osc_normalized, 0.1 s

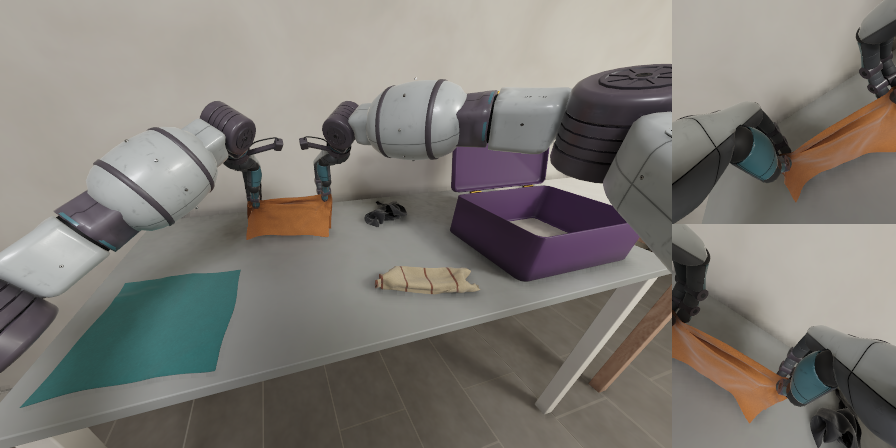R 986 -191 930, 3 1 -100, 100 0 3, 0, tips 23 53 151, 30 70 154, 6 65 152. L 985 19 932, 4 0 -100, -100 0 -4, 0, tips 22 -52 151, 29 -72 154, 7 -68 152. Base. Head -16 28. Camera 280 -25 1208, 85 -24 -47, -28 -96 0

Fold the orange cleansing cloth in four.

[-0.028, 0.002, -0.003, -0.004, -0.013, 0.000, 1.00, 0.000, 0.000, 0.000, 0.000, 0.000, 0.000, 0.000, 0.000, 0.000, -0.029, -0.002, -0.003, -0.002, -0.007, 0.000, 1.00, 0.000, 0.000, 0.000, 0.000, 0.000, 0.000, 0.000, 0.000, 0.000, 0.000, 0.000, 0.000, 0.000, 0.000]
